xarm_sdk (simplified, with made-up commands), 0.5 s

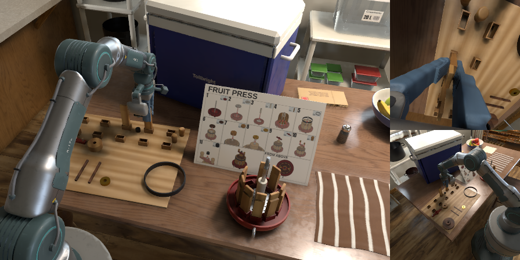R 695 -125 855, 0 1 -100, -99 12 1, 13. Base. Camera -298 -365 1706, 74 4 -67, 7 -100 2
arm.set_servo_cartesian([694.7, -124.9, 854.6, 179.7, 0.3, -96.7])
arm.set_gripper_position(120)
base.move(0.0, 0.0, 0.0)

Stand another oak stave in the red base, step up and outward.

arm.set_servo_cartesian([693.5, -129.9, 899.1, 179.7, 0.3, -98.2])
arm.set_gripper_position(0)
base.move(-0.1, -0.1, 0.0)
